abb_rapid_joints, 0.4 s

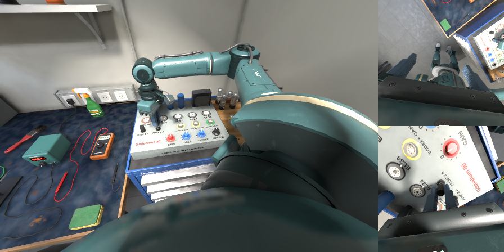R joints 98 58 -98 108 93 -87 -157, 439 -270 101, 0 0 -100, -43 90 0, 17. L joints 162 21 -125 74 -28 110 -137, 360 142 490, 0 0 -100, 0 -100 0, 110. Torso joints 487. Base. Head -49 44. Camera 83 -62 458, 46 -54 -70, -76 -65 0
T_ROB_R: MoveAbsJ [97.8,58.5,-98.4,107.8,93.4,-87.2,-156.6], vmax, fine, tool0;
T_ROB_R: g_MoveTo 16.8;
T_ROB_L: MoveAbsJ [162.3,20.8,-125.1,74.3,-28.1,109.7,-136.9], vmax, fine, tool0;
T_ROB_L: g_MoveTo 110.0;
Set_torso [486.9];
Set_base [0.0,0.0,0.0];
Set_head [-49.4,44.4];

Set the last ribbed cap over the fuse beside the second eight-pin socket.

T_ROB_R: MoveAbsJ [95.8,58.5,-99.0,107.8,91.7,-85.2,-156.5], vmax, fine, tool0;
T_ROB_R: g_MoveTo 13.1;
T_ROB_L: MoveAbsJ [162.3,20.8,-125.1,74.3,-28.1,109.7,-137.0], vmax, fine, tool0;
Set_base [-0.2,0.0,0.0];
Set_head [-49.3,44.4];
